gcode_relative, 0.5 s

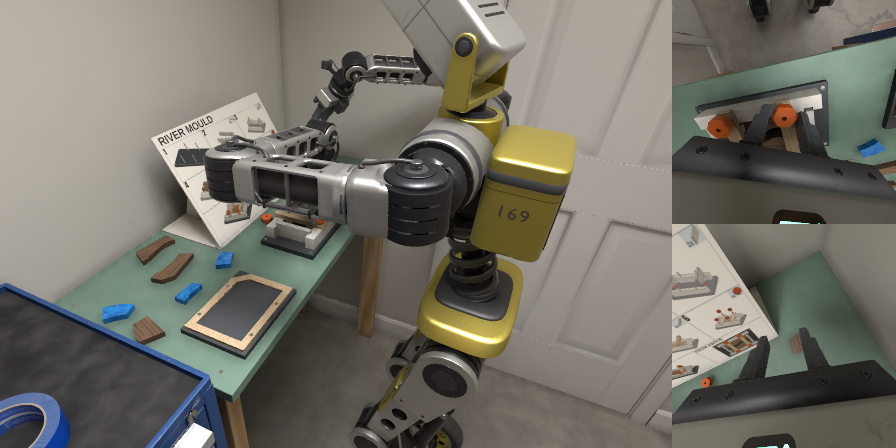R 530 -347 205, 58 -10 -81, -18 -98 0, 42. L 353 -55 80, 0 0 -100, 35 94 0, 38. Base. Camera -71 671 614, 39 -74 -55, -88 -48 2

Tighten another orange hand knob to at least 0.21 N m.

T2 G91 G1 X0.1 Y-0.3 Z0.0 A0.0 B0.0 C11.6 S0.0
